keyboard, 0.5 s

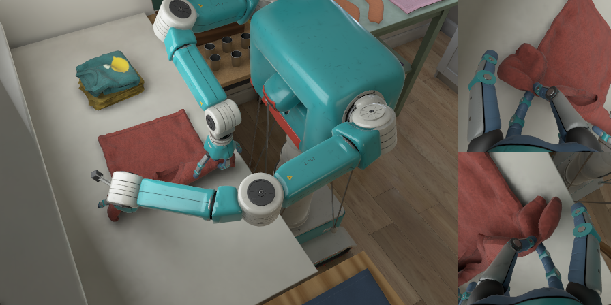R -24 951 702, -7 99 9, 59 12 -80, 0, tips 0 -4 123, 75 0 122, 0 8 124, -75 0 122. L -255 947 580, -18 88 44, -25 -47 84, 0, tips 0 5 125, 76 0 122, 0 -8 125, -76 0 122. Base. Camera 1799, 1 79 61, 100 -1 0

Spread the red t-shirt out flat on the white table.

R> d15 f32 s30 k1 q4 l1 L> d16 f32 s31 i1 e4 l1
